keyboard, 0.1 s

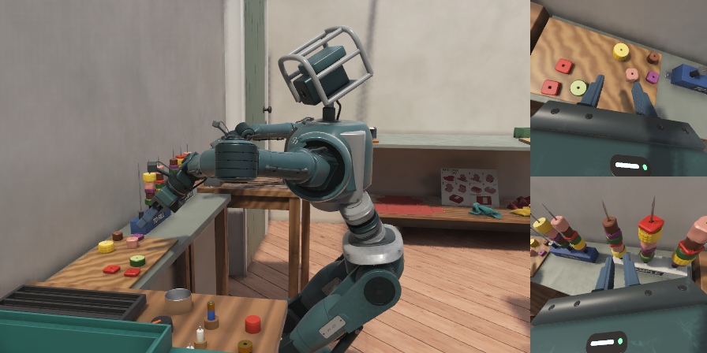R -254 314 1769, -84 50 -22, -24 1 97, 16. L -325 381 1227, -68 73 7, 10 0 100, 50. Base. Camera 1264, 0 21 98, 100 0 0

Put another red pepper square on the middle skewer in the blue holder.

L> f7 s25
